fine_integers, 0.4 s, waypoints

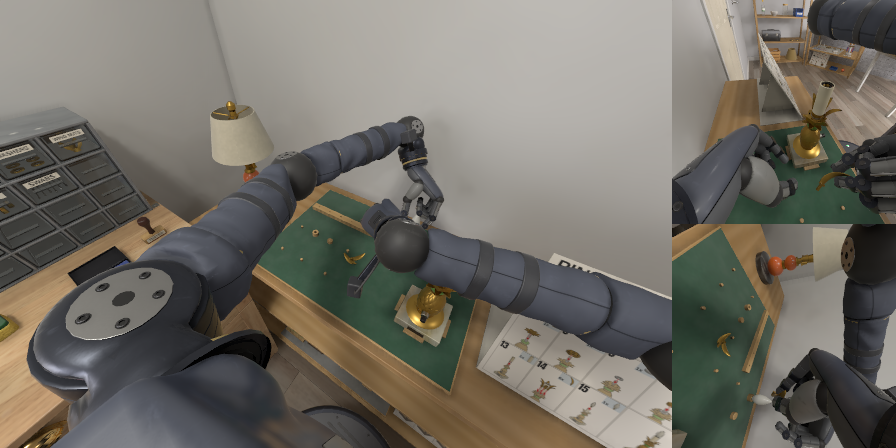R 475 186 212, 65 -15 -74, 27 96 4, 0, tips 15 36 124, 16 52 126, 6 44 72, -10 41 64, -21 39 58. L 552 164 200, -59 0 -81, -17 98 12, 13, tips 15 -27 125, 15 -66 125, 6 -43 74, -10 -40 66, -22 -39 59. Base. Camera 114 51 613, 55 44 -71, 63 -78 0
47543,18619,21205,3494,23839,-789,0,1510,3577,12446,1645,5218,12583,649,4398,7173,-976,4065,6409,-2090,3901,5784,55248,16356,20035,2615,-25001,-816,1259,1486,-2726,12468,1522,-6621,12540,625,-4348,7381,-992,-4049,6570,-2160,-3937,5924,0,0,0

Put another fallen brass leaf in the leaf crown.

49159,15504,27392,8352,25637,-3632,39,1524,3849,12370,1651,4987,12528,647,4398,7161,-985,4082,6399,-2059,3898,5767,57293,14268,18411,3124,-25011,3516,1267,1498,-2702,12471,1458,-6628,12545,617,-4335,7326,-993,-4049,6583,-2133,-3940,5872,0,0,0
